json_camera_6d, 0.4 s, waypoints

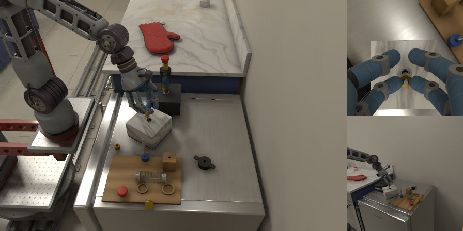R -84 -27 896, 38 81 44, -56 58 -59, 8, tips 18 -12 146, 18 12 147, -18 13 146, -18 -12 147. Base. Camera 746, 0 -71 -70
{"arm": {"position": [-0.084, -0.027, 0.896], "rotation": [0.736, 0.024, -0.677, -0.560, 0.584, -0.588], "gripper": 0.008, "thumb": [0.018, -0.012, 0.146], "index": [0.018, 0.012, 0.147], "middle": [-0.018, 0.013, 0.146], "ring": [-0.018, -0.012, 0.147]}, "base": [0.000, 0.000, 0.000]}

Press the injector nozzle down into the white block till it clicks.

{"arm": {"position": [-0.082, -0.023, 0.898], "rotation": [0.736, 0.029, -0.677, -0.564, 0.579, -0.588], "gripper": 0.000, "thumb": [0.018, 0.006, 0.138], "index": [0.018, -0.015, 0.134], "middle": [-0.018, -0.013, 0.134], "ring": [-0.018, 0.015, 0.134]}, "base": [0.000, 0.000, 0.000]}
